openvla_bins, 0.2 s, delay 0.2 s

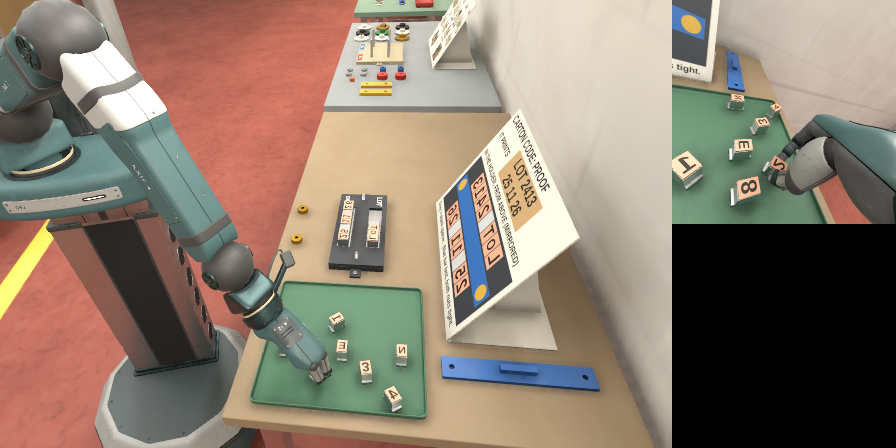R -31 241 714, 22 66 72, 64 46 -61, 6, tips 15 32 125, 15 61 126, 6 44 72. Base. Camera 671, -5 -77 -63

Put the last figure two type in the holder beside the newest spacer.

127 122 122 128 128 128 0 128 128 128 128 128 128 128 128 128 128 128 128
